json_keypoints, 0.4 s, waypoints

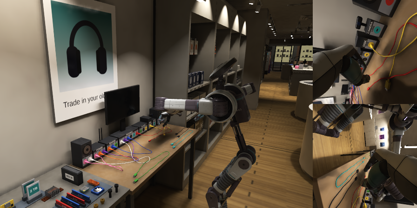R 417 -342 137, 61 44 -66, -50 86 12, 16, tips 21 33 153, 23 84 155, 9 54 92. L 691 -91 105, 9 66 -74, -99 -1 -12, 16, tips 21 -32 153, 23 -84 154, 9 -54 93. Base. Camera -318 1760 835, 49 -84 -24, -86 -50 1
{"right": {"points": [344.9, -394.6, 216.9, 426.4, -357.1, 135.3, 408.6, -326.3, 139.4], "thumb": [21.0, 32.6, 153.1], "index": [23.2, 83.6, 154.5], "middle": [8.8, 54.2, 92.4]}, "left": {"points": [680.2, -171.2, 194.3, 672.6, -91.6, 103.1, 708.5, -91.4, 107.4], "thumb": [21.2, -32.3, 152.9], "index": [22.7, -83.6, 154.4], "middle": [8.6, -54.1, 93.2]}, "base": [0.0, 0.0, 0.000]}

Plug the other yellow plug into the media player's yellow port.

{"right": {"points": [344.7, -394.7, 216.9, 426.4, -357.3, 135.3, 408.3, -326.3, 139.5], "thumb": [21.3, 32.3, 153.1], "middle": [8.8, 54.2, 92.6]}, "left": {"points": [681.1, -148.4, 186.1, 637.9, -87.3, 90.6, 669.0, -69.7, 94.6], "thumb": [21.1, -32.4, 152.9], "index": [22.5, -83.4, 154.4], "middle": [8.5, -54.2, 93.3]}}
